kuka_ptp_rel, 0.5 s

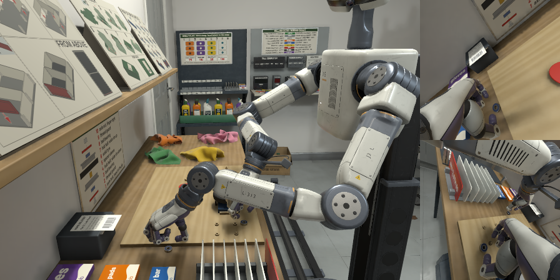R joints 61 2 -93 94 30 -67 59, 438 182 37, -1 0 -100, 76 65 0, 24, tips 16 20 107, 16 73 108, 6 44 74, -10 40 66, -22 39 59. L joints 32 28 -24 82 25 -67 18, 656 282 25, -1 0 -100, -100 0 1, 24, tips 16 -20 107, 16 -74 108, 6 -43 74, -10 -40 66, -21 -39 60. Torso joints 758. Base. Camera 550 966 522, -2 -96 -29, -100 3 -2

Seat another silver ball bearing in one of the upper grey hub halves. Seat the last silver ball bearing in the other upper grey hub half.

R: PTP_REL {A1 -1.66, A2 -0.41, A3 -1.57, A4 -2.35, A5 -2.00, A6 1.93, A7 0.28}
R: GRIP(20.2)
R: SET_thumb({thumb_x 0.2, thumb_y 2.5, thumb_z 0.2})
R: SET_index({index_x 0.9, index_y -5.7, index_z 0.3})
R: SET_middle({middle_x 0.3, middle_y 0.0, middle_z 1.2})
R: SET_ring({ring_x 0.3, ring_y 0.1, ring_z 0.1})
R: SET_little({little_x 0.1, little_y -0.1, little_z 0.3})
L: PTP_REL {A1 -1.11, A2 -0.75, A3 -0.40, A4 -2.35, A5 -0.82, A6 3.13, A7 -0.26}
L: GRIP(19.0)
L: SET_thumb({thumb_x -0.3, thumb_y -5.1, thumb_z -1.4})
L: SET_index({index_x -0.6, index_y 3.0, index_z -1.5})
L: SET_middle({middle_x 0.0, middle_y -0.3, middle_z -2.4})
L: SET_ring({ring_x 0.1, ring_y -0.1, ring_z -2.7})
L: SET_little({little_x -0.3, little_y 0.0, little_z -1.4})
